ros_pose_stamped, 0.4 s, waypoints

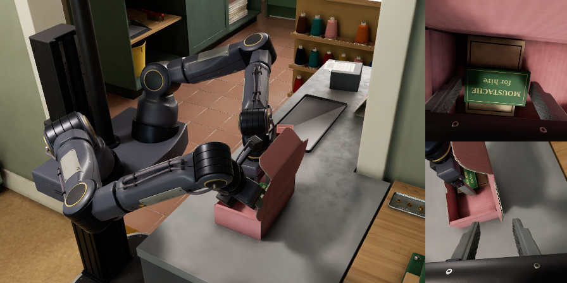R 598 -173 195, -1 61 -79, 98 -15 -12, 45. L 521 38 29, 11 1 -99, 3 -100 0, 94. Base. Camera 1002 -901 888, -47 69 -55, 84 54 -4
right_pose: {position: {x: 0.5981, y: -0.1729, z: 0.1947}, orientation: {x: -0.729, y: -0.604, z: -0.204, w: 0.250}}
right_gripper: {position: 0.0445}
left_pose: {position: {x: 0.5211, y: 0.0382, z: 0.0294}, orientation: {x: -0.998, y: -0.017, z: -0.055, w: 0.003}}
left_gripper: {position: 0.0936}
base: {forward: 0.0000, left: 0.0000, turn_left: 0.000}

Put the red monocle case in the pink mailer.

right_pose: {position: {x: 0.5979, y: -0.1729, z: 0.1949}, orientation: {x: -0.729, y: -0.604, z: -0.203, w: 0.250}}
left_pose: {position: {x: 0.5153, y: 0.0396, z: 0.0743}, orientation: {x: -0.998, y: -0.017, z: -0.055, w: 0.003}}
